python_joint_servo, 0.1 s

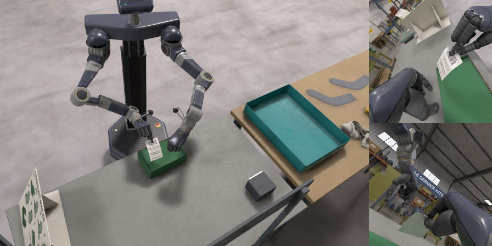R joints 23 70 -120 89 -48 -72 125, 601 9 192, 87 25 -42, 41 12 91, 0, tips 16 40 124, 17 50 125, 6 45 63, -10 43 56, -22 42 51. L joints 26 79 -72 52 91 -66 -36, 657 123 179, -1 0 -100, -57 82 1, 18, tips 15 -24 124, 15 -69 125, 7 -44 75, -10 -40 66, -21 -39 60. Torso joints 590. Base. Camera 1540 -150 1528, -60 21 -77, 22 97 9
right.servo_j([0.394, 1.217, -2.097, 1.554, -0.836, -1.261, 2.188])
right.gripper.move(0.000)
right.move_thumb(0.016, 0.040, 0.124)
right.move_index(0.017, 0.050, 0.125)
right.move_middle(0.006, 0.045, 0.063)
right.move_ring(-0.010, 0.043, 0.056)
right.move_little(-0.022, 0.042, 0.051)
left.servo_j([0.456, 1.375, -1.248, 0.901, 1.582, -1.161, -0.625])
left.gripper.move(0.018)
left.move_thumb(0.015, -0.024, 0.124)
left.move_index(0.015, -0.069, 0.125)
left.move_middle(0.007, -0.044, 0.075)
left.move_ring(-0.010, -0.040, 0.066)
left.move_little(-0.021, -0.039, 0.060)
torso.move(0.590)
base.move(0.000, 0.000, 0.000)

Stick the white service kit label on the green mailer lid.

right.servo_j([0.329, 1.183, -2.108, 1.489, -0.873, -1.236, 2.225])
right.move_thumb(0.019, 0.051, 0.120)
right.move_index(0.018, 0.043, 0.123)
right.move_ring(-0.010, 0.044, 0.055)
right.move_little(-0.021, 0.041, 0.051)
left.servo_j([0.454, 1.375, -1.247, 0.900, 1.580, -1.154, -0.628])
left.move_index(0.015, -0.070, 0.125)
left.move_middle(0.006, -0.044, 0.075)
